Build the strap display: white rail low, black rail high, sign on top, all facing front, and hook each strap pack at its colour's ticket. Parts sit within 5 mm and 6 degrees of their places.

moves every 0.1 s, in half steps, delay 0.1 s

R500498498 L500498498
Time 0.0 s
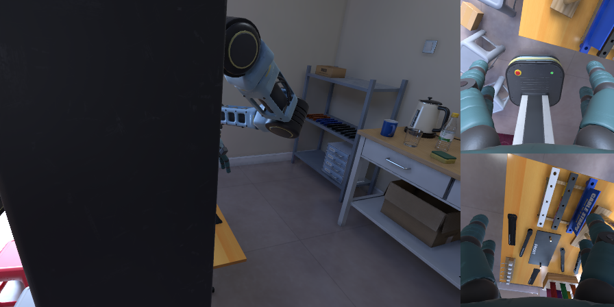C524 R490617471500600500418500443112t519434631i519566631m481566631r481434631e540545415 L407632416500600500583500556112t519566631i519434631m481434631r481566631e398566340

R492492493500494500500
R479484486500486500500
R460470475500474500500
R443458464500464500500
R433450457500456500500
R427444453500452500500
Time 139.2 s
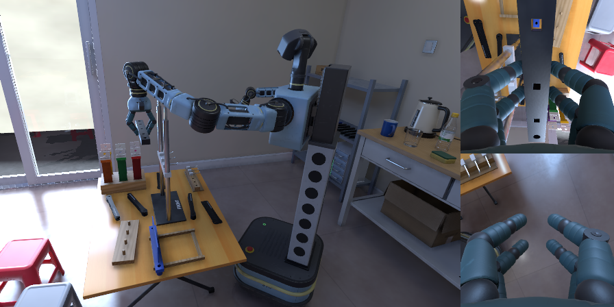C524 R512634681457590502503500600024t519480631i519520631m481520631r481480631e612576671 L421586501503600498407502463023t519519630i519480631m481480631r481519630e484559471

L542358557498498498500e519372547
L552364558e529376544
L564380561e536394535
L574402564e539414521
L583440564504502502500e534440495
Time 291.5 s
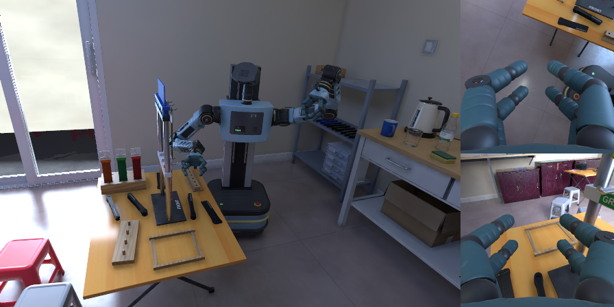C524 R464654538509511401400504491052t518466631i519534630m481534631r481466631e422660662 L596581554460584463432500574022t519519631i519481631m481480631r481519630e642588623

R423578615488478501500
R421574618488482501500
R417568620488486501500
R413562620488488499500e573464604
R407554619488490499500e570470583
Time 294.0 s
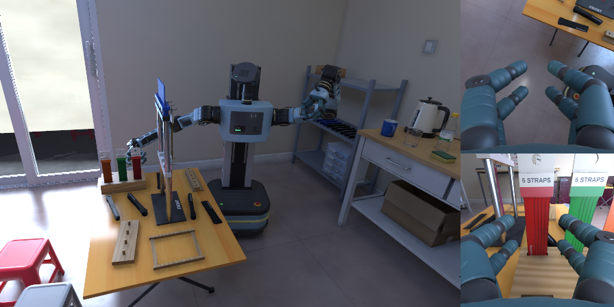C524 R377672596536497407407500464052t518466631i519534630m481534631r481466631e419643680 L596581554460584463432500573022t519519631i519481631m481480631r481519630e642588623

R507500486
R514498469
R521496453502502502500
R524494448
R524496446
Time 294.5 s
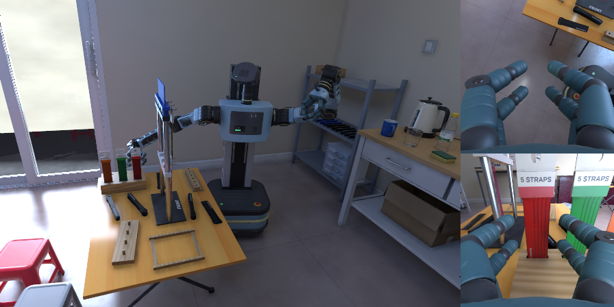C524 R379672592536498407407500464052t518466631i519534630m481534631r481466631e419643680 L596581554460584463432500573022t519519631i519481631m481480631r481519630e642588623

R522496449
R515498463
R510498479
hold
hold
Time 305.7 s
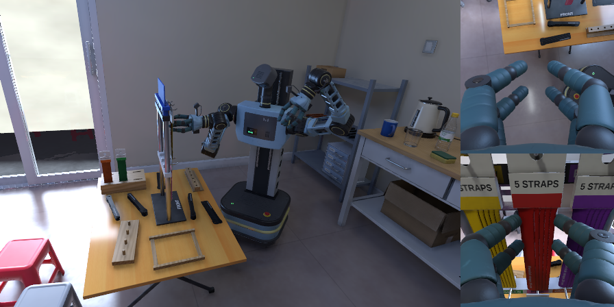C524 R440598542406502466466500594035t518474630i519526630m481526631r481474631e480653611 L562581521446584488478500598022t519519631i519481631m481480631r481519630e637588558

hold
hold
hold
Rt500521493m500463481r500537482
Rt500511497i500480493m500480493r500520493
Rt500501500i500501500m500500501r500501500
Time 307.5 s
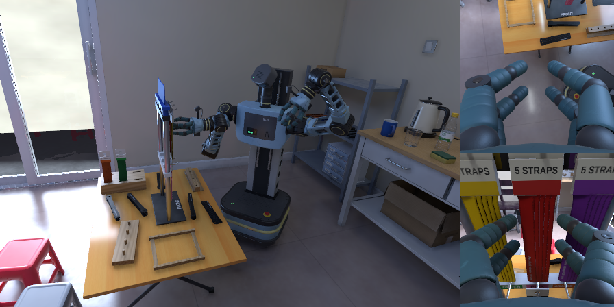C524 R444602543406502465465500594047t518469630i519531630m481531631r481469631e482657613 L562581521446584488478500598022t519519631i519481631m481480631r481519630e636588558

R539516565
R530518584500502502500
R529518602e494544550
R536518615e512550553
R538514613e528548550
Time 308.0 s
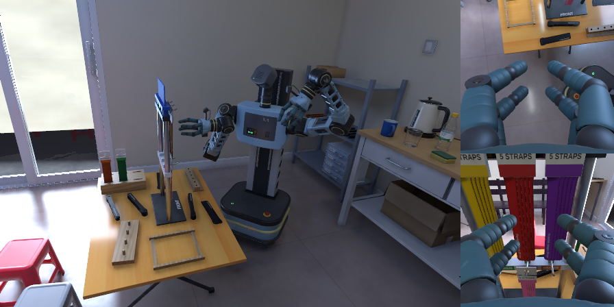C524 R451605557406501465465500594047t518468630i519532630m481531631r481469631e482665621 L562581521446584488478500598022t519519631i519481631m481480631r481519630e636588558

R537510601500502498500e543542541
R526506576500502496500e542530527
R515504547
R506502525
hold
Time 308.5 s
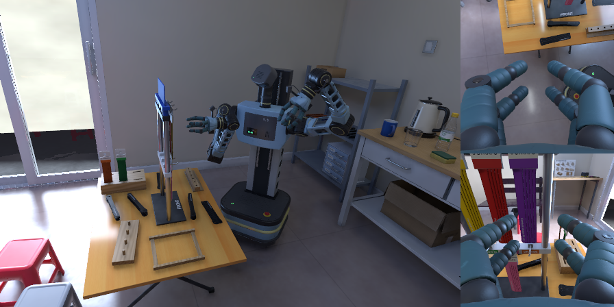C524 R457607572406502465465500594047t518468630i519532630m481531631r481469631e488671626 L562581521446584488478500598022t519519631i519481631m481480631r481519630e636588558

hold
hold
hold
B499497503
B496489513
B493477527
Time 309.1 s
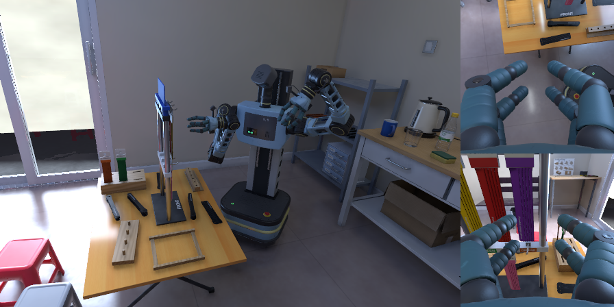C524 R458607573406503466466500594047t518468630i519532630m481531631r481469631e489671626 L562581521446584488478500598022t519519631i519481631m481480631r481519630e636588558

B489465541
R496500506 B486454552
B484445562
B483439569
B483435573
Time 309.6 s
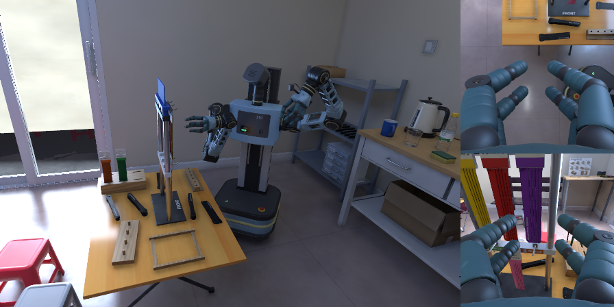C524 R455607571414502450450500586047t518468630i519532630m481531631r481469631e475671629 L567581538449584479461500592022t519519631i519481631m481480631r481519630e633588592

B483435574
B483437572
B484443566
B485450558
B488459547
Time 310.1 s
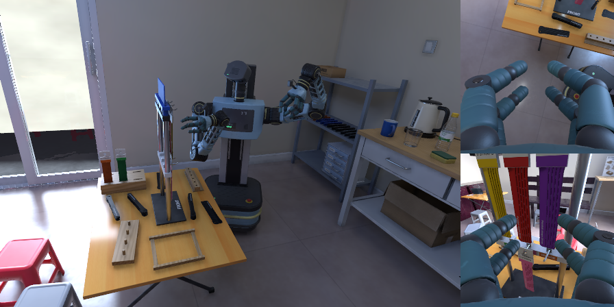C524 R453607566429503430430500571047t518468630i519532630m481531631r481469631e458671627 L570581562456584467439500580022t519519631i519481631m481480631r481519630e621588630

B491470534
B495483519
hold
hold
hold
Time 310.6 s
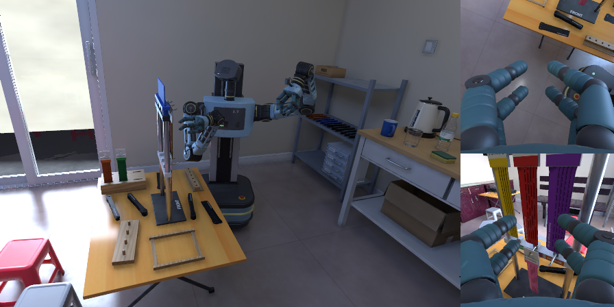C524 R453607564435503424424500565047t518468630i519532630m481531631r481469631e454671626 L569581570459584463433500574022t519519631i519481631m481480631r481519630e616588639

hold
hold
hold
hold
R494526504498498500500t500497500i500503500m500503500r500497500
R488554505498496500500
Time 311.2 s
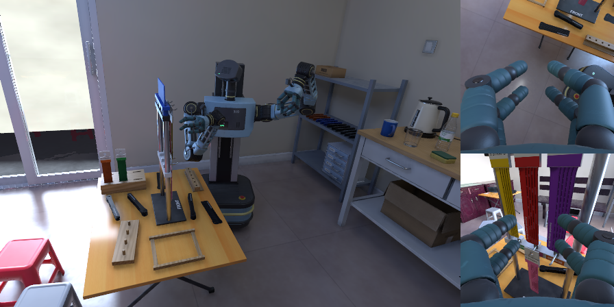C524 R453607564435503424424500565047t518468630i519532630m481531631r481469631e454671626 L569581570459584463433500574022t519519631i519481631m481480631r481519630e616588639

R481592507496494498500
R475618506494492498500e414550602
R471636510494490496500t500500501i500501501e397542619
R465644511494488496500e386530626
R461646515496486496500e382512630
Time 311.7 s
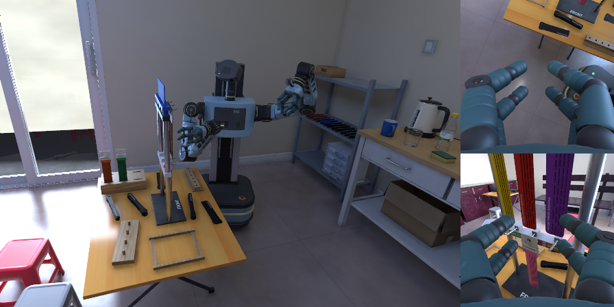C524 R449626565439500421421503561053t518466631i519535631m481534631r481466631e438680645 L569581570459584463433500574022t519519631i519481631m481480631r481519630e616588639

R454646519496484494500e382494630
R446640522496480494500e378474625
R438630525499478492500e377456617
R438608525499480492500
R444584524501482492500e419448590
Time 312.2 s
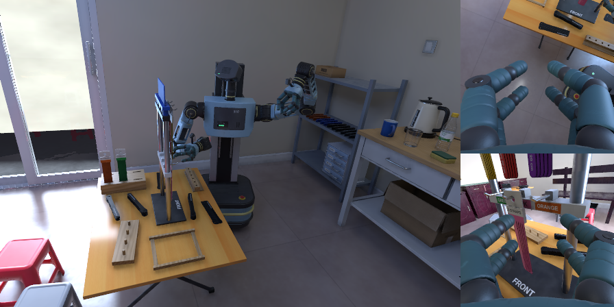C524 R441651568447499415415507552053t518466631i519535631m481534631r481466631e419677665 L569581570459584463433500574022t519519631i519481631m481480631r481519630e616588639

R446564524501482492500e482466613
R444554524503482492500e545482646
R432550529503478492500e596484670
R415550536502476494500e614474663
R394550544504470494500e594454643
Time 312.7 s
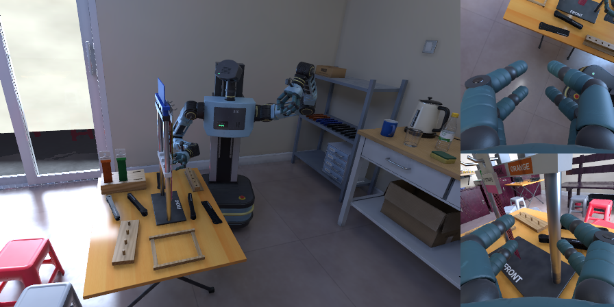C524 R431664572460503409409512541053t518466631i519535631m481534631r481466631e415671688 L569581570459584463433500574022t519519631i519481631m481480631r481519630e616588639

R376548553506464494500e552440614
R363540556506458494500e500430586
R355530557506454494500
R352518553504452494500
R346508547504452496500
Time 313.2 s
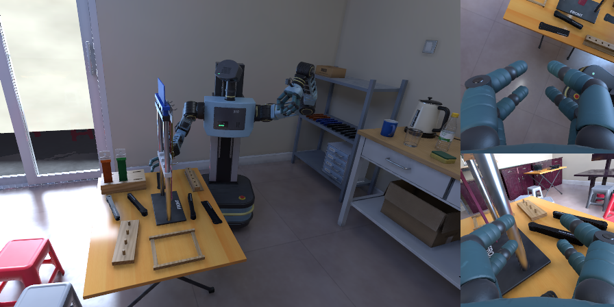C524 R406674581487509401402515515053t518466631i519535631m481534631r481466631e420657711 L569581570459584463433500574022t519519631i519481631m481480631r481519630e616589639

R345498541504452500500
R343490536502452502500
R345486531498450506500
R348484527493452508500
R366482518485460511500
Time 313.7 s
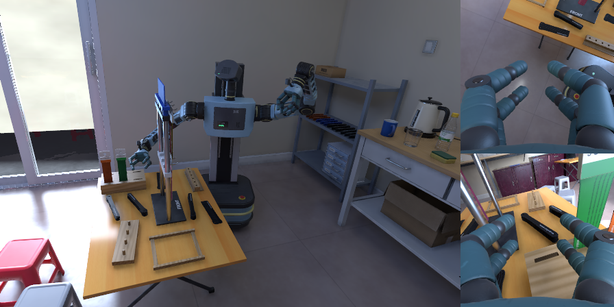C524 R381675588516511402402515486053t518466631i519535631m481534631r481466631e404648708 L569581570459584463433500574022t519519631i519481631m481480631r481519630e616589639

R389484510479470514500
R426490501473482514500
R454494495473490514500
R478500494479496508500
hold
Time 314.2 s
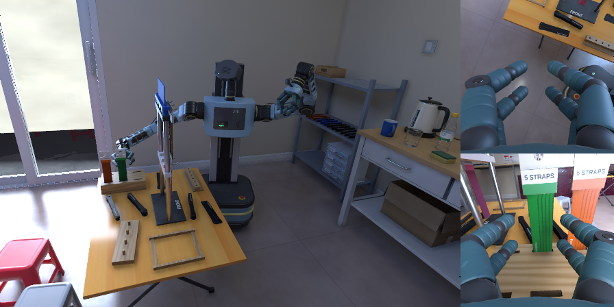C524 R360673590536500407407503464053t518466631i519535631m481534631r481466631e393650691 L569581570459584463433500574022t519519631i519481631m481480631r481519630e616588639

hold
hold
R502498500
hold
R502498498
R507498484
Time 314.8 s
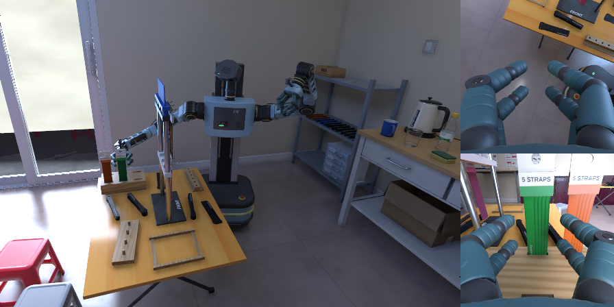C524 R360673590536497407407500464053t518466631i519535631m481534631r481466631e393651690 L569581570459584463433500574022t519519631i519481631m481480631r481519630e616588639

R514496469500500502500
R519494455
R522494447502502502500
R522494445
R522494449
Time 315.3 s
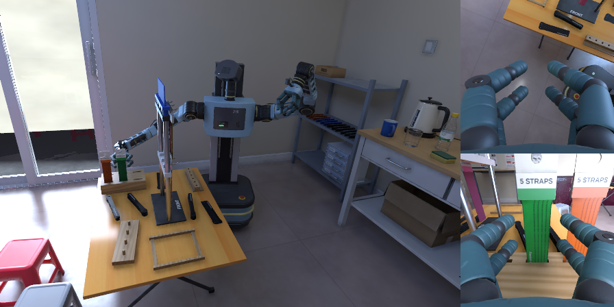C524 R362672583536497407407500464053t518466631i519535631m481534631r481466631e392651687 L569581570459584463433500574022t519519631i519481631m481480631r481519630e616588639

R515496463
hold
hold
hold
hold
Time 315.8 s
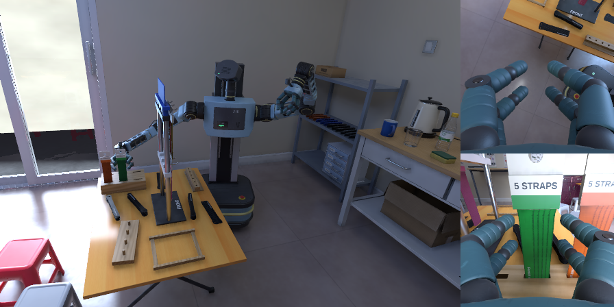C524 R364672577535498406406500465053t518466631i519535631m481534631r481466631e392652685 L569581570459584463433500574022t519519631i519481631m481480631r481519630e616588639

hold
hold
R502498502
R504498502
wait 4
Rt500512500i500488500m500488501r500512501
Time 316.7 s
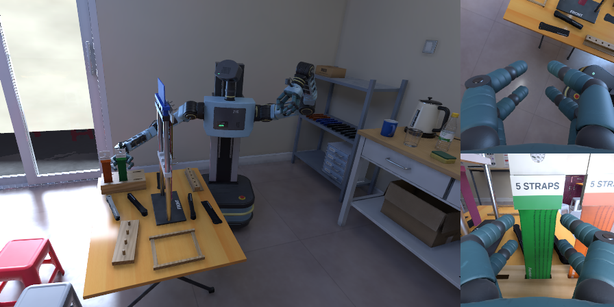C524 R365672577535498406406500465053t518466631i519535631m481534631r481466631e392652685 L569581570459584463433500574022t519519631i519481631m481480631r481519630e616588639

Rm500488501
Rt500503499i500495499m500495499r500505499
Rt500510497i500483495m500483495r500516495
Rt500519492i500470488m500470487r500529488
Rt500526490i500463483m500463483r500537483
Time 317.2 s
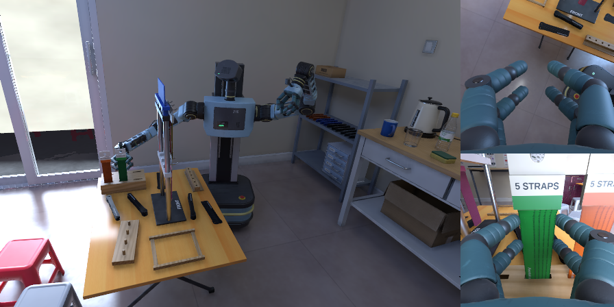C524 R365672577535498406406500465037t518474631i519527631m481527631r481473631e392652685 L569581570459584463433500574022t519519631i519481631m481480631r481519630e616588639

R500488502
R500470502t500524491i500463483m500463483
R500448502
R502430502
R502422502
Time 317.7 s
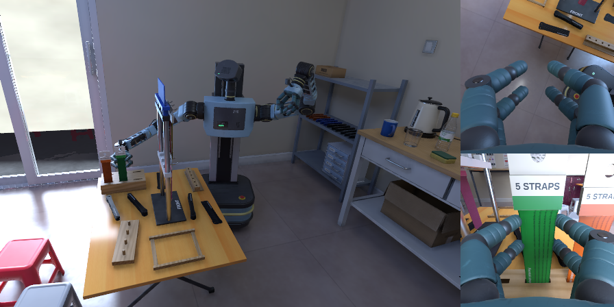C524 R365666577535498406406500465035t518475630i519526631m481526631r481475630e391649687 L569581570459584463433500574022t519519631i519481631m481480631r481519630e616588639

R504420502
R514426503496500502500
R530442504490502501500
R556462502484504503500
R586484500476506502500e552554530
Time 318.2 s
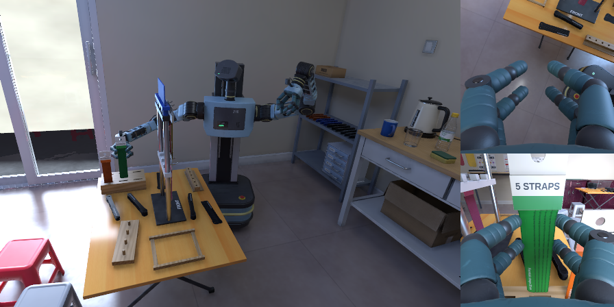C524 R368654577534495406406498466035t518475630i519526631m481526631r481475630e391646692 L569581570459584463433500574022t519519631i519481631m481480631r481519630e616588639

R612500498476508502500e568564533
R629510497482510499500e571560537
R637512498494508498500e561534543
R640512502508506497500e538500549
R632506506518502497500
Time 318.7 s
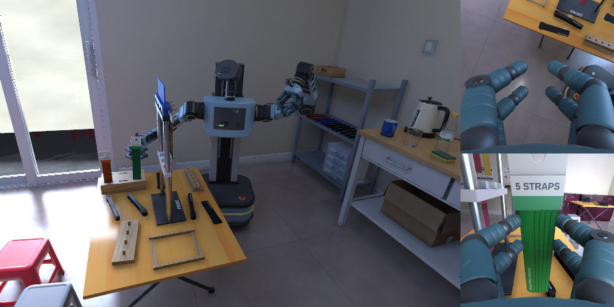C524 R391655576528487405404495472035t518475630i519526631m481526631r481475630e403654700 L569581570459584463433500574022t519519631i519481631m481480631r481519630e616588639

R616502509522498498500
R588498506520496499500e476446524
Re479460512
hold
R510500503
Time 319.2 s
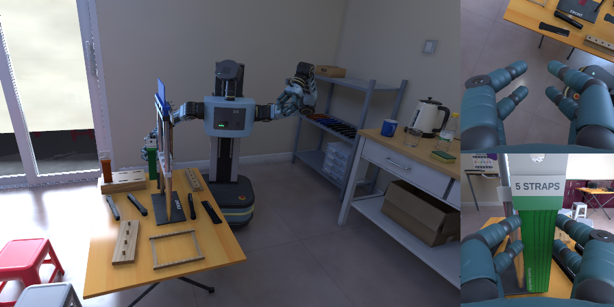C524 R406655577529498404404499471035t518475630i519526631m481526631r481475630e401647705 L569581570459584463433500574022t519519631i519481631m481480631r481519630e616589639

R504500502
R502500502500498500500
hold
hold
hold
B501502498
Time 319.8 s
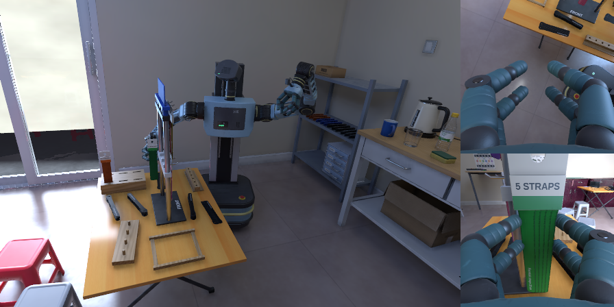C524 R407655577530498405404499470035t518475630i519526631m481526631r481475630e401646705 L569581570459584463433500574022t519519631i519481631m481480631r481519630e616588639

B503506494
B506512487
B509519480
B512527472
B515533466
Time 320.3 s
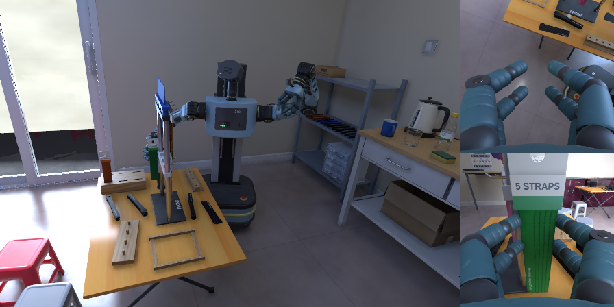C524 R408655579526498403403499474035t518475630i519526631m481526631r481475630e409646708 L570581565458584465436500577022t519519631i519481631m481480631r481519630e621588630

B519539459
B522544453
B525549448
B527553443
B529557439
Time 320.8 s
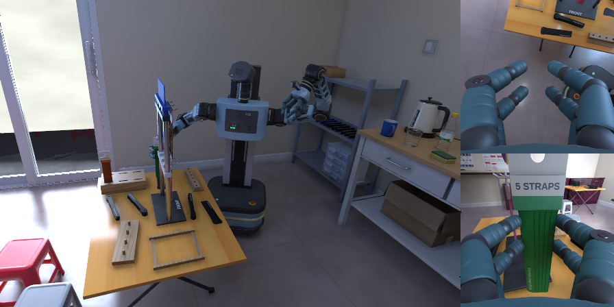C524 R414655585512498401401499488035t518475630i519526631m481526631r481475630e431646712 L572581549453584471448500585022t519519631i519481631m481480631r481519630e631588608

B531561435
B533564432
B534566430
B535567429
B535567428
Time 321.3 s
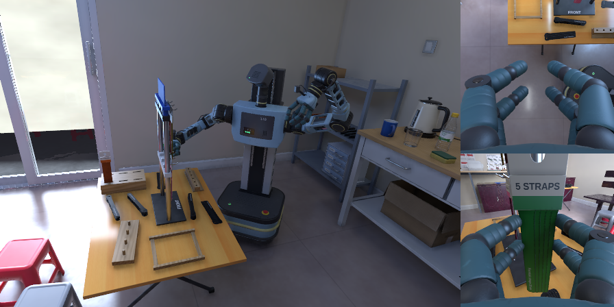C524 R425655594488498401401499512035t518475630i519526631m481526631r481475630e471646713 L570581522448584483469500595022t519519631i519481631m481480631r481519630e641588565

B535567427
Rt500523492m500463482r500536483 B535567428
B534566430
B533563432
B532560435
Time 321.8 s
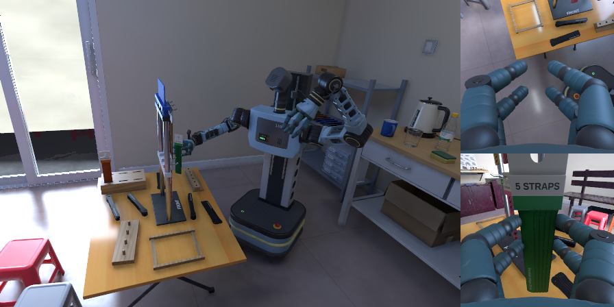C524 R440655600461498408408499539035t518475630i519526631m481526631r481475630e521646700 L559581490445584498497500600022t519519631i519481631m481480631r481519630e639588508

B530557438
B527554443
B524550448
B522544453
B519539459
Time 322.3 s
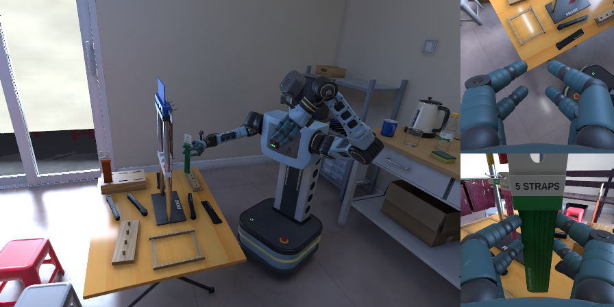C524 R452655601443498418418499557035t518475630i519526631m481526631r481475630e551646684 L546581469446584510518500598022t519519631i519481631m481480631r481519630e628588472

B516533465
B512527472
B509520479
B506513486
hold
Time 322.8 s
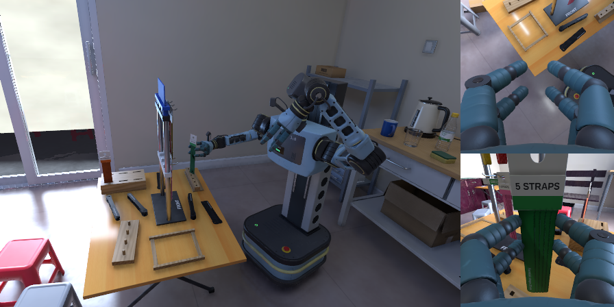C524 R458655601435498424424499565035t518475630i519526631m481526631r481475630e563646675 L538581460447584515527500596022t519519631i519481631m481480631r481519630e621588457

hold
hold
hold
hold
hold
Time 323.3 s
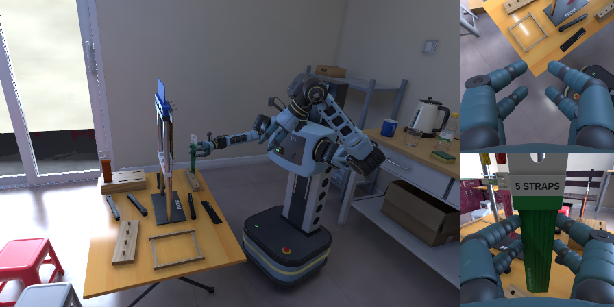C524 R458655602434498425425499566035t518475630i519526631m481526631r481475630e564646674 L537581460448584516528500596022t519519631i519481631m481480631r481519630e620588456

hold
R498502474500504502500
R492504445498510504500e475524490
R487510407498518506500e460550475
R485512381498522506500
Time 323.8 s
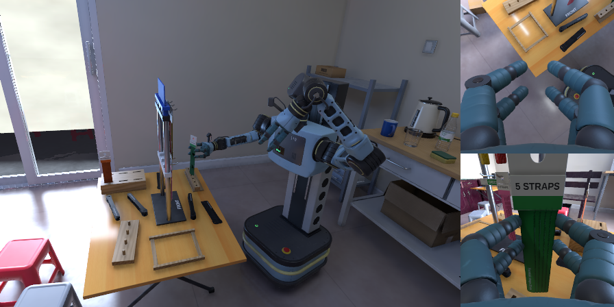C524 R457656596431496428428499569035t518475630i519526631m481526631r481475630e561649673 L537581460448584516528500596022t519519631i519481631m481480631r481519630e620588456

R486512361500526502500
R493506349500526500500e449608406
R500502344500528498500e452608386
R508498342500528498500e462606363
R514496343500530496500e476598338
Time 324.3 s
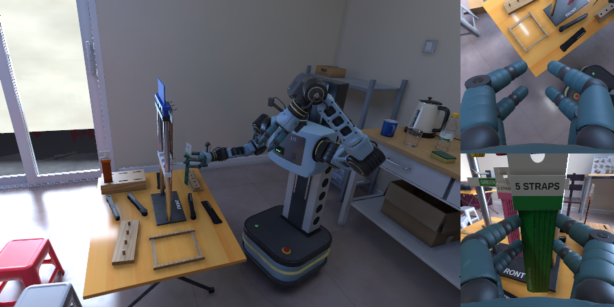C524 R454658569419495442442498581035t518475630i519526631m481526631r481475630e553670654 L537581460448584516528500596022t519519631i519481631m481480631r481519630e620588456

R516496341500530494500e492586315
R516498341500530494500e505568298
R514498343500530494500e516544291
R513498357500526494500
R511496380500522494500
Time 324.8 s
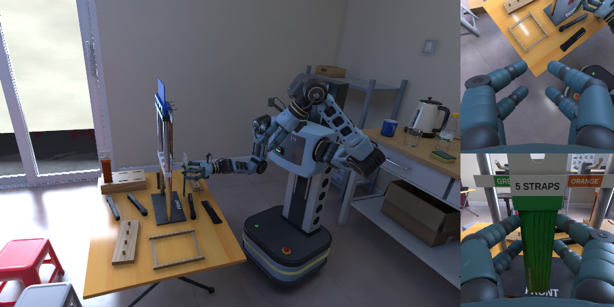C524 R455659543409498458458500591035t518475630i519526631m481526631r481475630e553682625 L537581460448584516528500596022t519519631i519481631m481480631r481519630e620588456

R510496419
R507496454
R503498480500502498500
hold
hold
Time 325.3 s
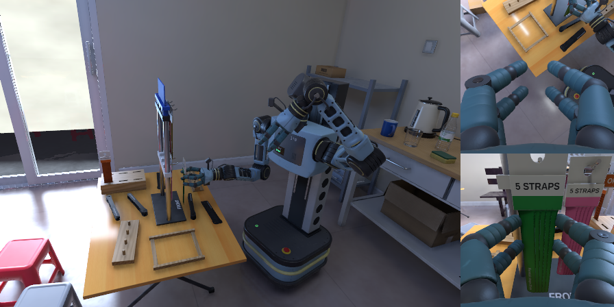C524 R456659530406500466466500594035t518475630i519526631m481526631r481475630e555682604 L537581460447584516528500596022t519519631i519481631m481480631r481519630e620588456

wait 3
R500498504
hold
hold
R500500504
hold
hold
R486498499500502500500
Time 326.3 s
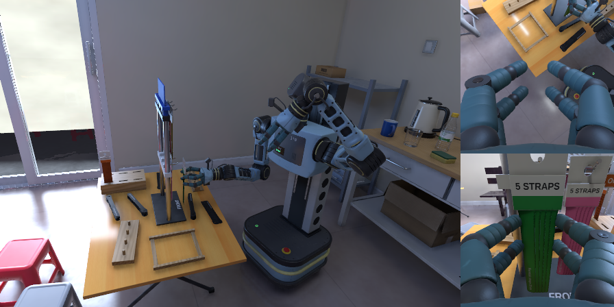C524 R456659530406500465465500594035t518475630i519526631m481526631r481475630e555682605 L537581460447584516528500596022t519519631i519481631m481480631r481519630e620588456

R474498496502502500500
R465498491
R467500492502502500500
R469504492
R473506492
